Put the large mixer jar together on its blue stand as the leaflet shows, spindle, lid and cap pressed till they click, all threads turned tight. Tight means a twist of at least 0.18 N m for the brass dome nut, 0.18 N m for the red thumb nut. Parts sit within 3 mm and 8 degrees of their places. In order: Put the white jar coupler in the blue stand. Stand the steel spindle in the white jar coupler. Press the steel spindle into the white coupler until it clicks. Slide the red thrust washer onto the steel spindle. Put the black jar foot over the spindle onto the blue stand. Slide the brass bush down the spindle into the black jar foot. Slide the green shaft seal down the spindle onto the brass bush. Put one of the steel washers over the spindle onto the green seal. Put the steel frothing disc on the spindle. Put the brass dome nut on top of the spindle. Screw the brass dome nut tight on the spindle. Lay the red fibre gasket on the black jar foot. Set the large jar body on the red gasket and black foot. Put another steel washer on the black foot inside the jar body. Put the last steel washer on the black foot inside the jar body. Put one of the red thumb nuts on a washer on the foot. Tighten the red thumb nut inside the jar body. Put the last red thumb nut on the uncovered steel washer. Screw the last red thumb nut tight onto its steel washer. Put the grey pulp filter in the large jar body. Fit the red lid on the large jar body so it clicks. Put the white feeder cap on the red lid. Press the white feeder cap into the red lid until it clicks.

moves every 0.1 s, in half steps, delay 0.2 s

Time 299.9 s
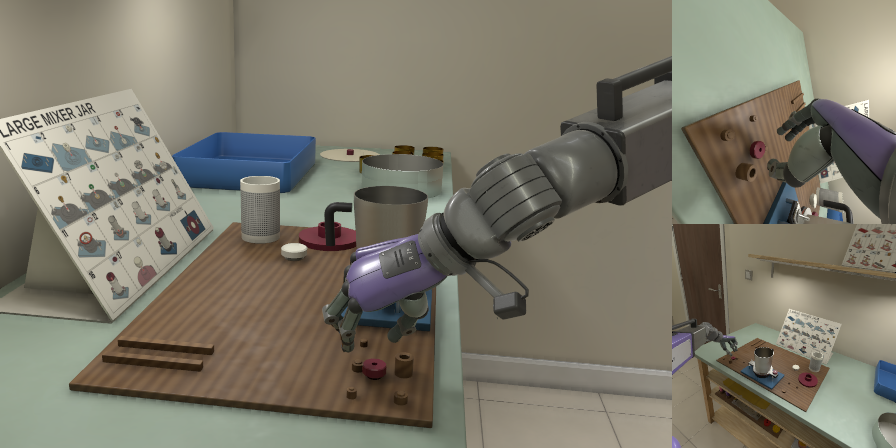C517 R513581419489586551402500479039t515521622i524575623m506574623r491531578l482533570e566530414

R510494507497440499500
R510496507499440498500
R508498508500440500500
R506502508498442501500
R504506509497444499500
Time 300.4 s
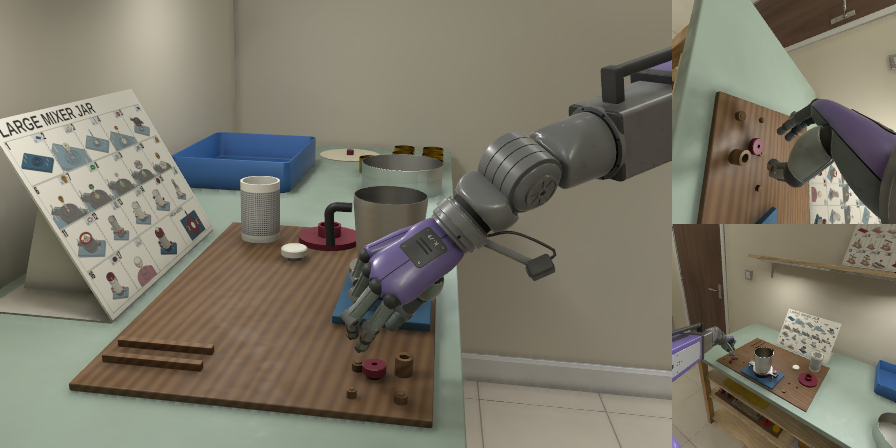C517 R514580419467586540424501435038t515521622i524575623m506574623r491531578l482533570e572528431

R504510509497446499500
R502516505498458501500
R502522504498472501500
R502516504497486499500
hold
